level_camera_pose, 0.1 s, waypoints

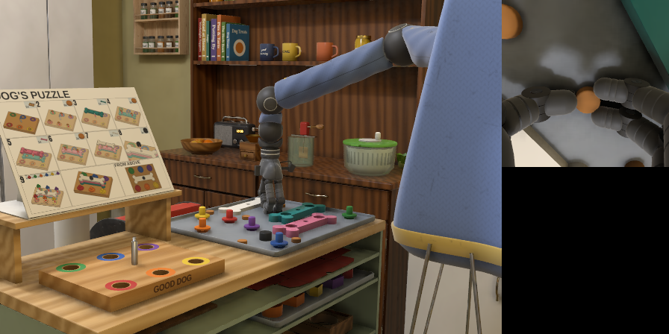R 65 452 1952, 0 100 1, 28 0 -96, 14, tips 0 -19 157, 15 17 159, -15 17 159. Base. Camera 1338, 0 15 99, 100 -1 0
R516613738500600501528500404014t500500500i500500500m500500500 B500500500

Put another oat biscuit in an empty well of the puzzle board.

R516613738500600501528501404000t500503499i500498499m500496499
